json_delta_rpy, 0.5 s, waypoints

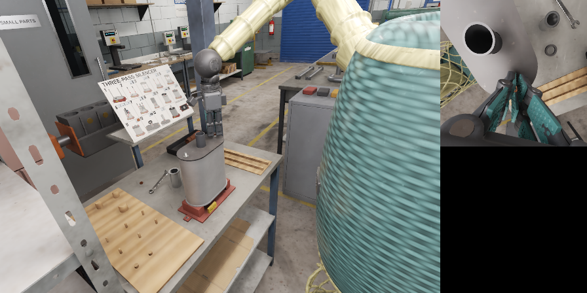R 540 -288 265, 0 0 -100, 52 -85 0, 5. Base. Camera 239 414 627, 33 -81 -49, -94 -33 -7

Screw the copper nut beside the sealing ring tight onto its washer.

{"arm": {"position": {"x": 1.2, "y": 1.1, "z": -1.3}, "rotation": {"roll": 0.0, "pitch": -0.1, "yaw": -62.0}, "grip": 0.00}, "base": {"forward": 0.1, "left": 0.0, "turn_left": 0.0}}
